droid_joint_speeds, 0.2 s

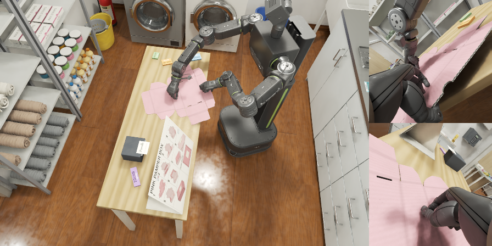R joints 77 13 -89 55 88 -44 -6, 653 7 14, -4 5 -100, 70 71 1, 0, tips 29 47 98, 17 47 105, 4 34 54, -8 31 49, -18 32 46. L joints 85 32 -113 128 17 -74 99, 453 21 33, 24 -8 -97, -93 28 -25, 18, tips 14 -17 91, 14 -60 91, 5 -37 62, -8 -34 56, -17 -33 50. Torso joints 698. Base. Camera 888 1046 1448, -14 -50 -86, -96 27 1

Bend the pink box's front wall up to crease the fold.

[-0.01, -0.01, 0.00, -0.01, -0.01, 0.01, -0.01, 1.00, 0.000, 0.000, 0.000, 0.000, 0.000, 0.000, 0.000, 0.000, 0.000, 0.000, 0.000, 0.000, 0.000, 0.000, 0.000, 0.68, -0.03, 0.10, -0.14, 0.93, 0.19, -0.11, 0.78, 0.000, 0.000, 0.000, 0.000, 0.000, 0.000, 0.000, 0.000, 0.000, 0.000, 0.000, 0.000, 0.000, 0.000, 0.000, 0.006, 0.000, 0.000, 0.00]
